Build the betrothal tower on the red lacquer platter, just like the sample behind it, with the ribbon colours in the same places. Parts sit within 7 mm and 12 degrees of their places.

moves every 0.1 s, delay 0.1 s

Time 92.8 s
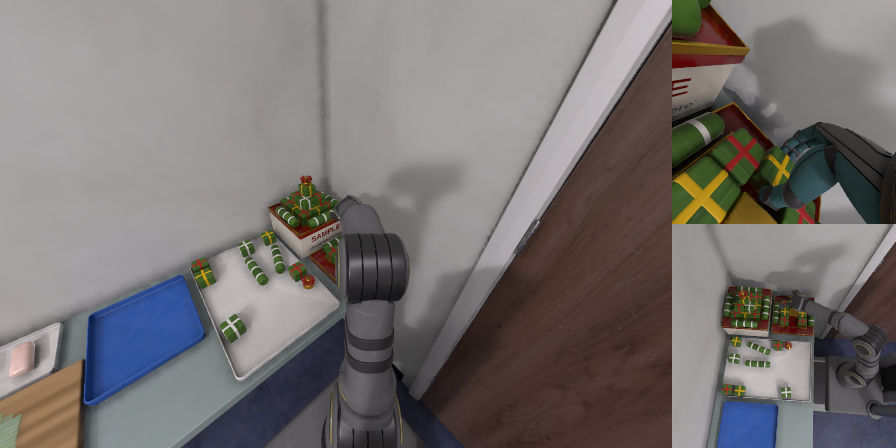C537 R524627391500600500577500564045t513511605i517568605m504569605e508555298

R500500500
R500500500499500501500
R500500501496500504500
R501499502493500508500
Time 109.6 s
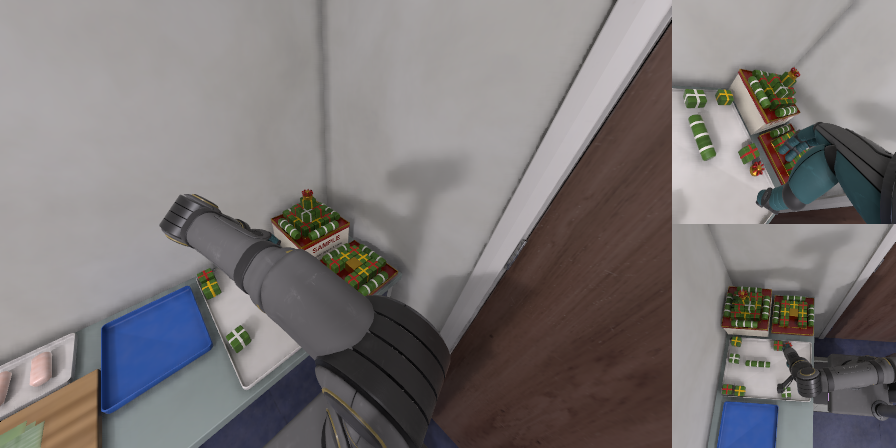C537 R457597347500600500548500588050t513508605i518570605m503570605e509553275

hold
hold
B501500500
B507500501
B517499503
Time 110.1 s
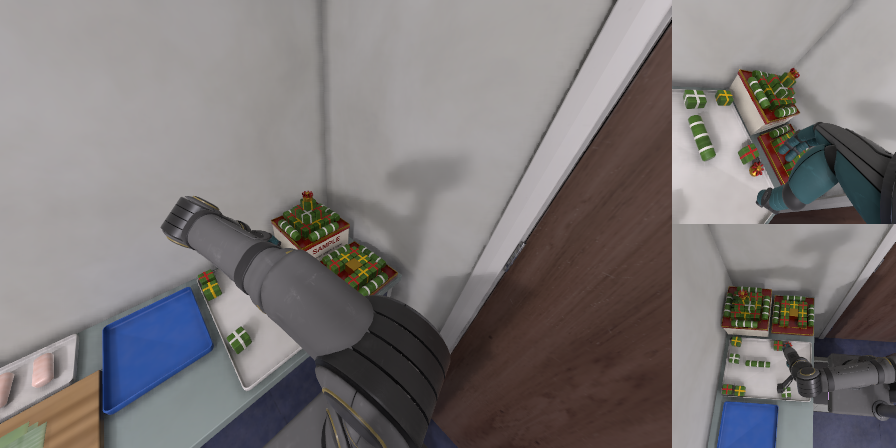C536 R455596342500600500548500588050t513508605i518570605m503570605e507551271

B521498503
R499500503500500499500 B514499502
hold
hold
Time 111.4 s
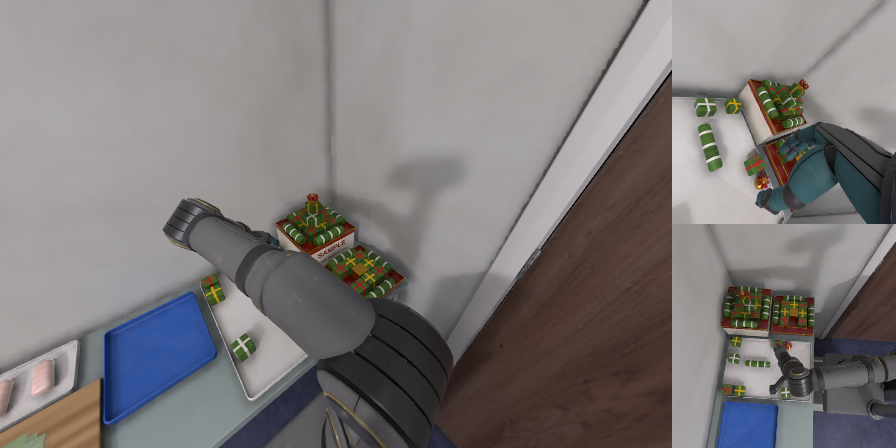C537 R456596342500600500538500593052t513507605i518572605m503572605e510550268

R490508507500476500500
R490508507500475500500
R490509507500475501500
R491509508500475501500
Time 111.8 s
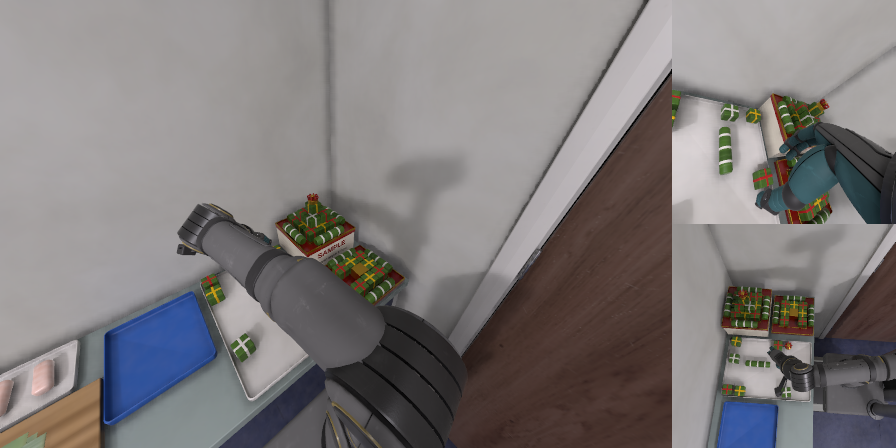C537 R453598344501600500511500599053t513507605i518572605m503572605e512550266

R491508508500475501500
R491508507500475500500
R490508507500475500500
R490509507500475500500
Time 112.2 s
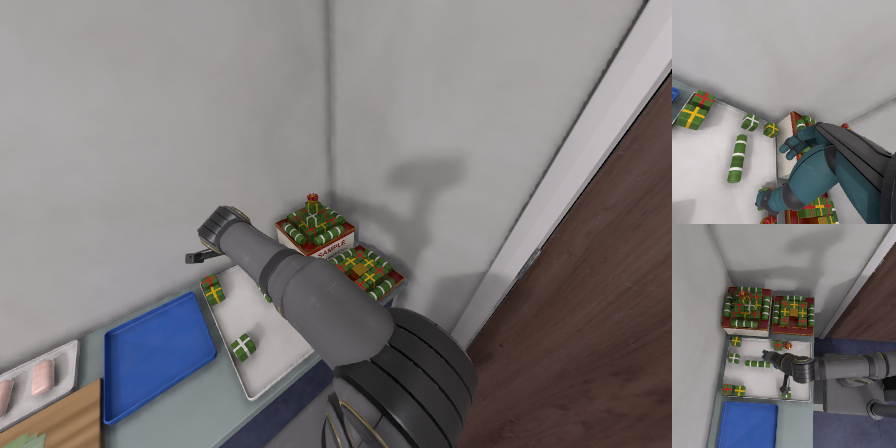C537 R450601346500600500482500598053t513507605i518572605m503572605e513550267

R490509508500475500500
R490509508500475501500
R491509507500475501500
R491509507500475501500
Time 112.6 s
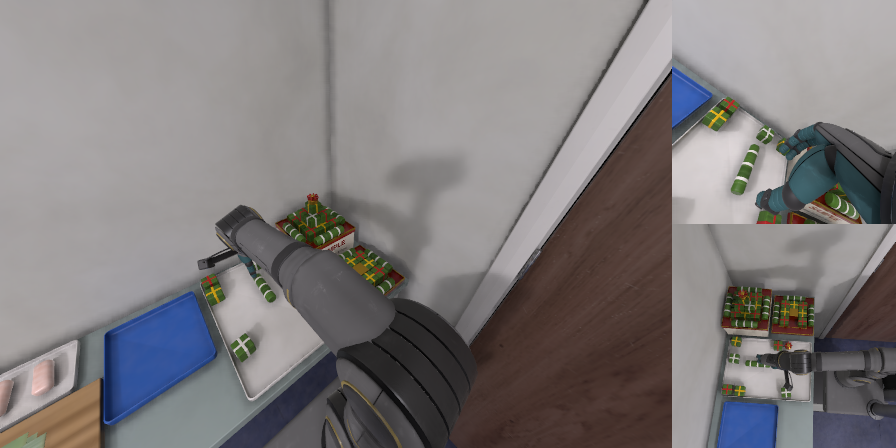C537 R446604348500600500455500589053t513507605i518572605m503572605e513549270

R490509507500475500500
R490508508500475500500
R490509508500475500500
R490509507500475500500
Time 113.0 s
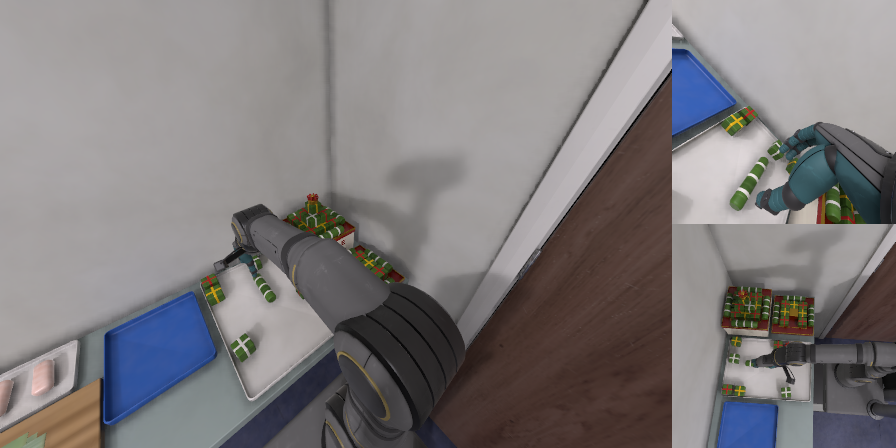C537 R443607351500600500431500573053t513507605i518572605m503572605e512549274

R490509507500475500500
R490508507500475500500
R490509507500475501500
R489510507500475501500
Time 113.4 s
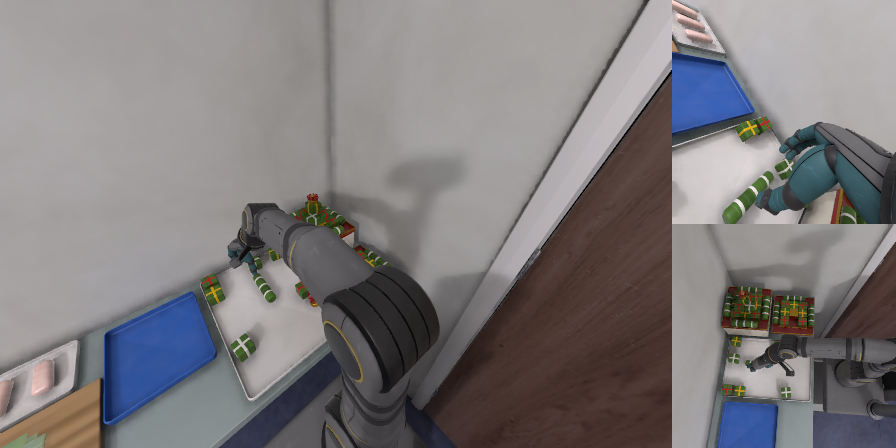C537 R440610353500600500414500551053t513507605i518572605m503572605e508549280

R488511507500475501500
R485512506500475500500
R484514506500475500500
R481515505500475500500
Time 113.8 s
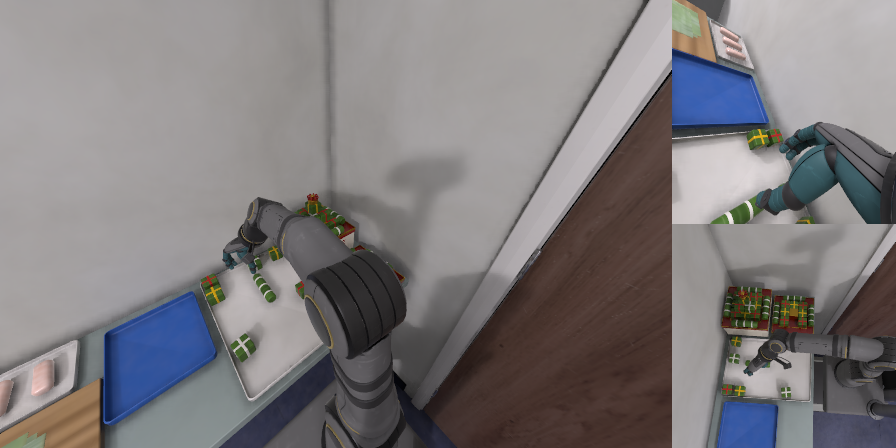C537 R435614355500600500403500524053t513507605i518572605m503572605e502551288

R480516505500475500500
R478517505500475501500
R476519504500475501500
R474521503500475501500
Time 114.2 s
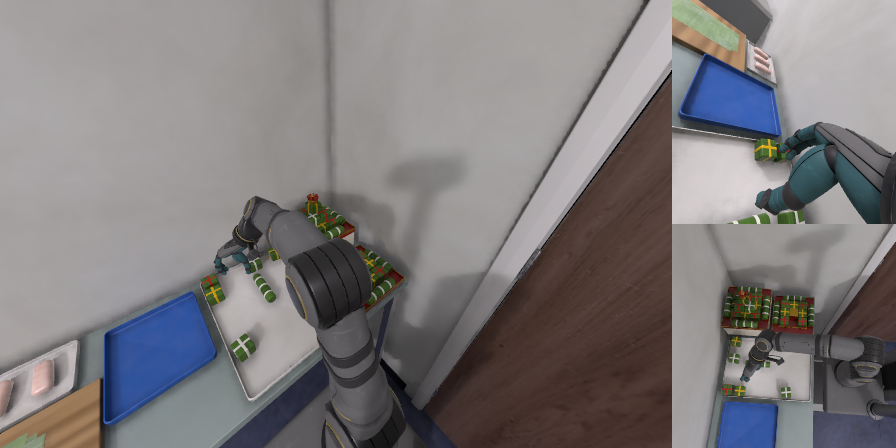C537 R428619356500600500400500495053t513507605i518572605m503572605e495555298

R473522503500475500500
R470523502500475500500
R469524502500475500500
R467525502500475500500
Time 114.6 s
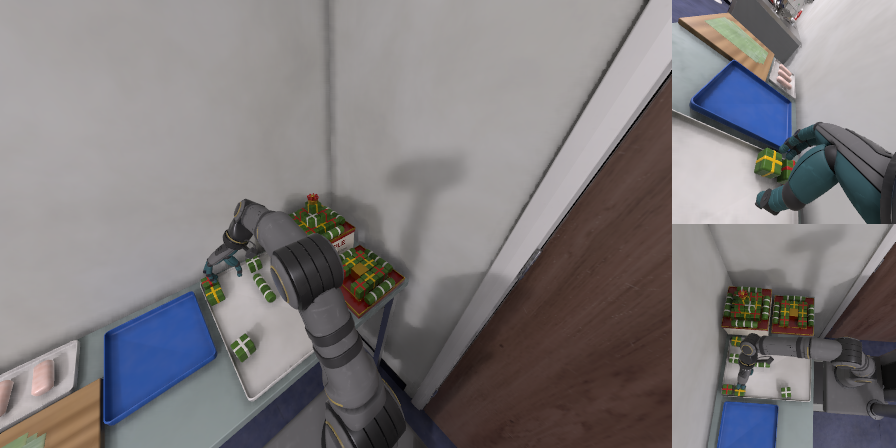C537 R421626357500600500404500470053t513507605i518572605m503572605e489561305

R467525502500476501500
R470523501500479501500
R476519501500483501500
R485511500500489500500
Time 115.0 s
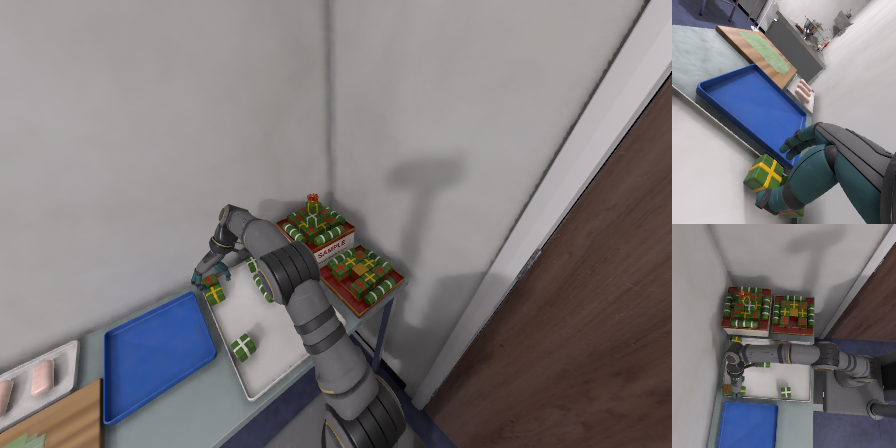C537 R410634357500600500416500445053t513507605i518572605m503572605e479574315

hold
hold
hold
hold
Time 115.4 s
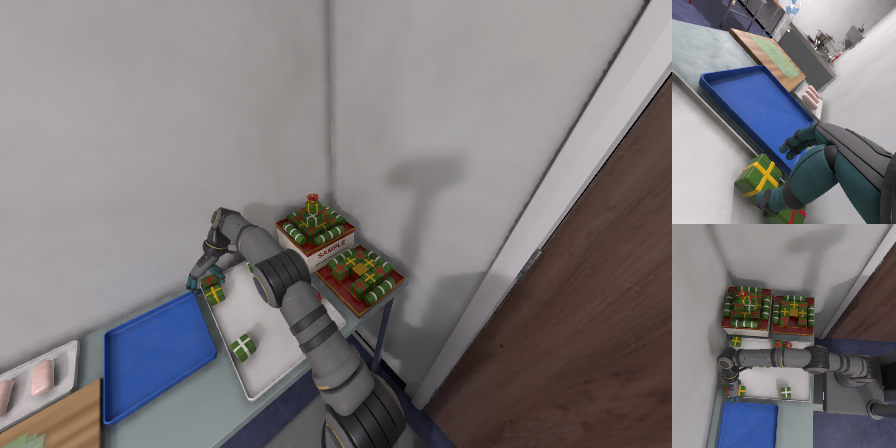C537 R406637357500600500422500437053t513507605i518572605m503572605e475580318

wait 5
R501507500
R501515500
R501521500
R500520500
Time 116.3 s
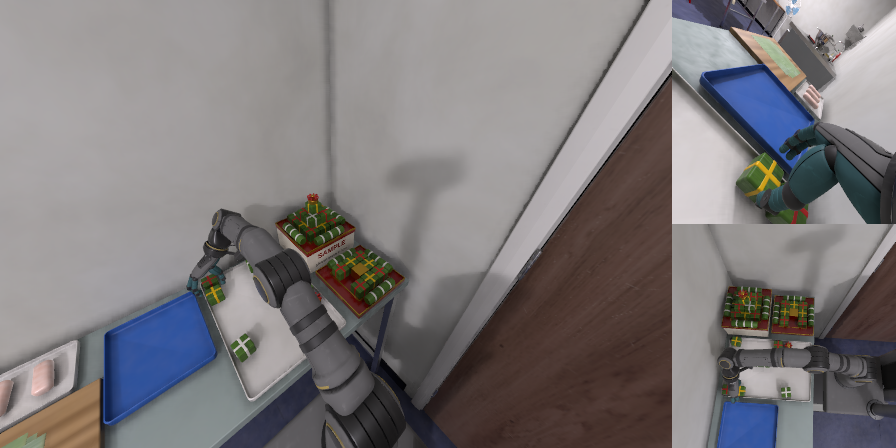C537 R406640357500600500422500438053t513507605i518572605m503572605e475581318

R500514500
R500507500
hold
hold
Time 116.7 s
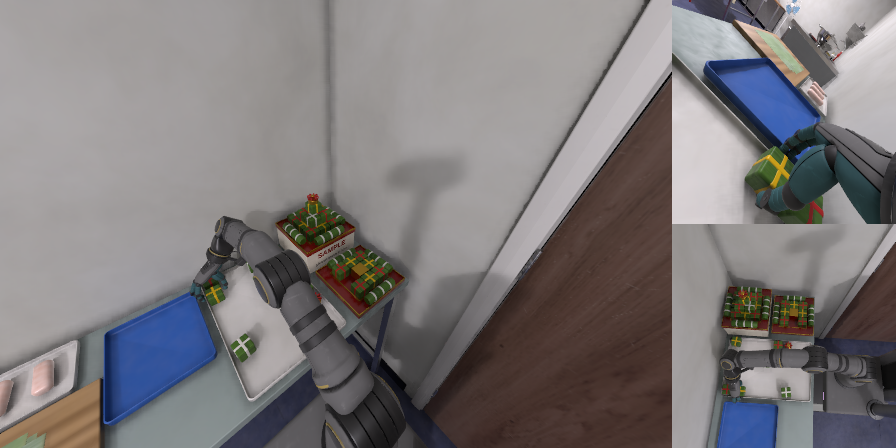C537 R406644357500600500422500438053t513507605i518572605m503572605e475582319

hold
Rt500505500i500495500m500495500
Rt500510500
Ri500495500m500495500
Rt500504500i500495500m500495500
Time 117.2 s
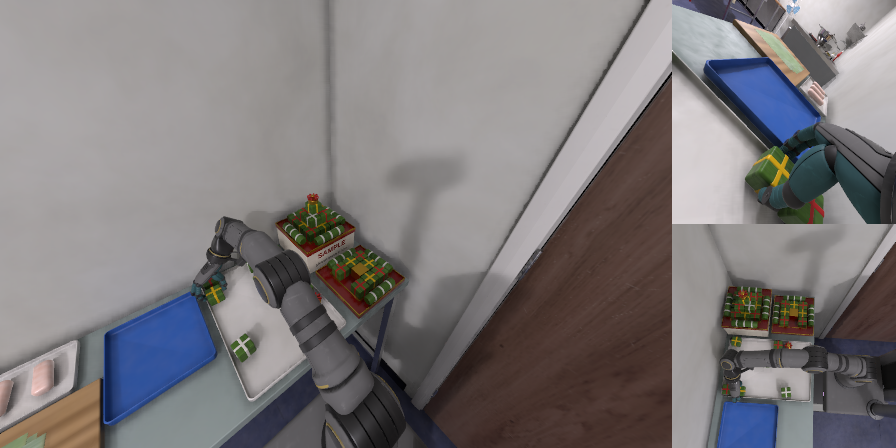C537 R406644357500600500422500438042t513513605i518568605m503568605e475582319

Rt500499500i500499500m500499500
Rt500505499i500496500m500498500
Rt501513498i500494499m500497499
Rt501518497i500490499m500496499
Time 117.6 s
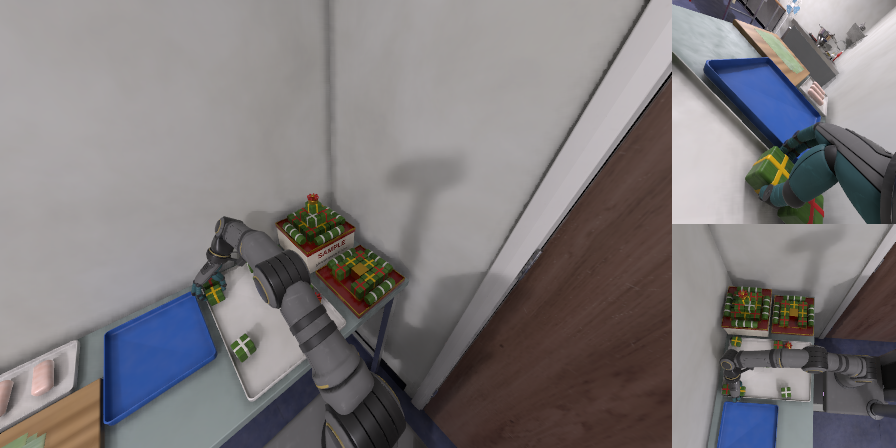C537 R406644357500600500422500438040t513514605i518566605m503567605e475582319

R507497501t501516497m500495499
R520491502t501516497i500488499m500493499
R536484504i500488498
R551478505
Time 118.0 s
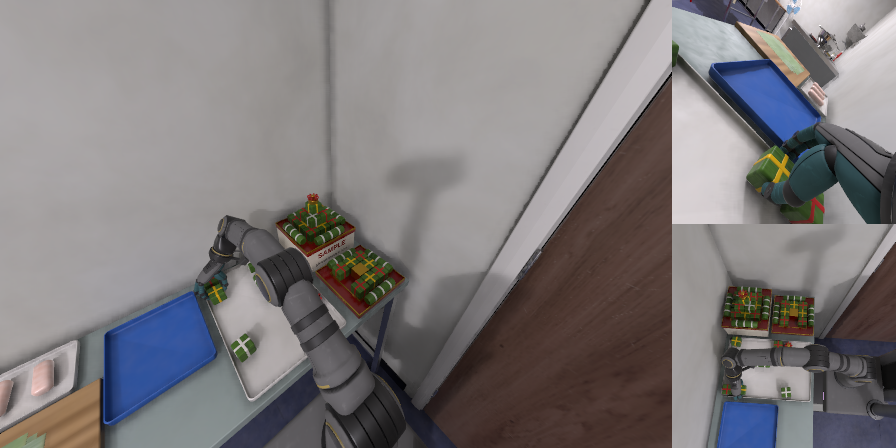C537 R411642358500600500422500438037t513516604i518565606m503566605e478578318

R561474507t501516497i499489498
R566473507
R568474507
R569475507
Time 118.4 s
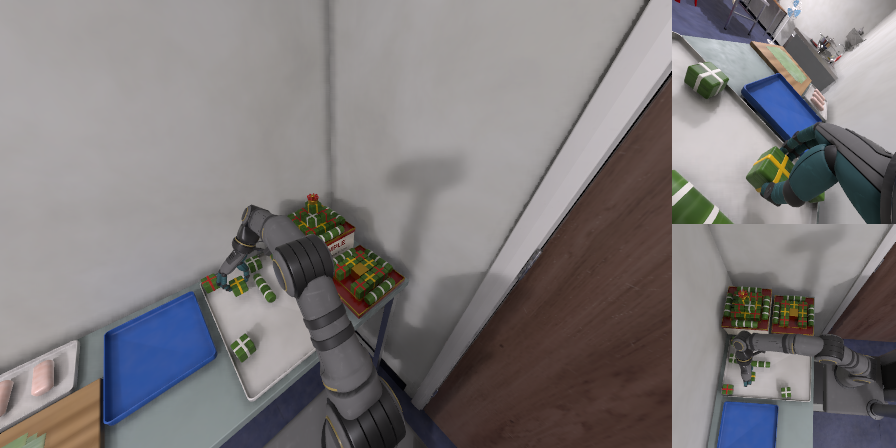C537 R428635360500600500422500438037t513516605i517565605m503565605e486569315

R570477507
R571478508
R571481508
R571483508499499500500
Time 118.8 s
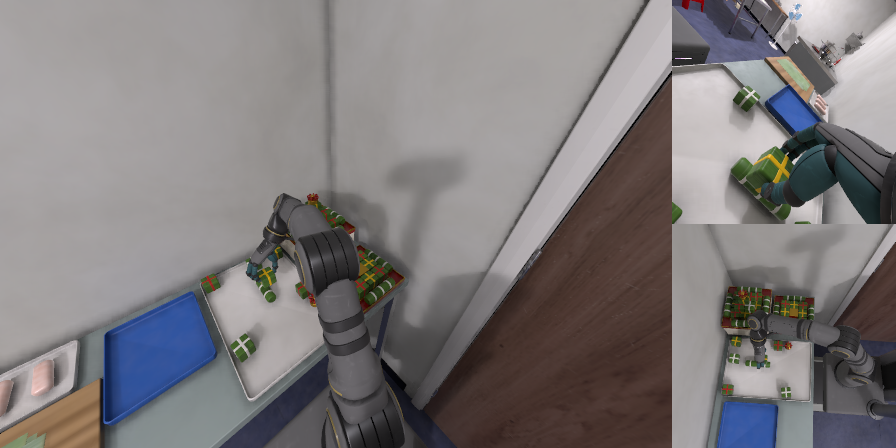C537 R454627362500600500422500438037t513516605i517565605m503565605e498560310

R572487508
R572491508
R573494508
R573497508
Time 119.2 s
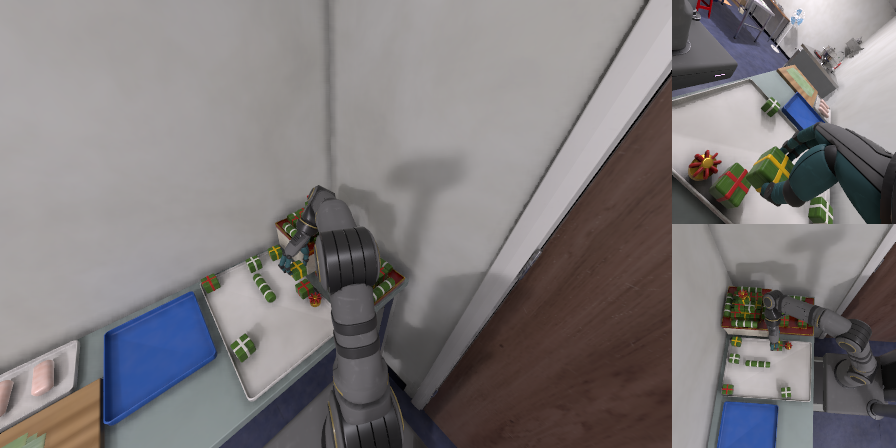C537 R475623364499600500422499437037t513516605i517565605m503565605e504559308

R572503507
R571510507
R562517507500499499500
R549523506e508509514
